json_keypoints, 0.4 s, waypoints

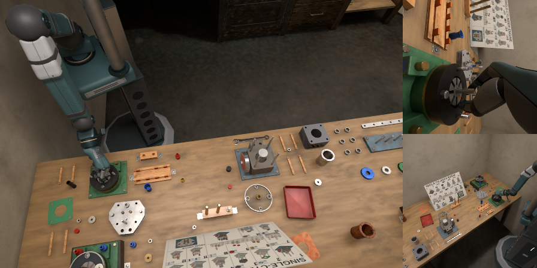R 212 511 79, 52 28 -81, -34 94 11, 8, tips 15 30 124, 15 61 125, 6 44 70. Base. Camera 17 1004 1014, -24 -43 -87, -86 51 -1
{"arm": {"points": [149.4, 477.3, 176.5, 216.3, 497.7, 78.0, 207.1, 523.5, 80.9], "thumb": [15.4, 30.0, 124.1], "index": [15.4, 61.4, 125.4], "middle": [6.3, 43.7, 70.0]}, "base": [0.0, 0.0, 0.000]}

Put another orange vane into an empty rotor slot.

{"arm": {"points": [137.1, 484.3, 244.2, 193.6, 502.6, 138.9, 185.9, 529.6, 143.3], "thumb": [15.4, 29.9, 125.1], "index": [15.5, 63.5, 125.4], "middle": [6.3, 43.9, 73.7]}}
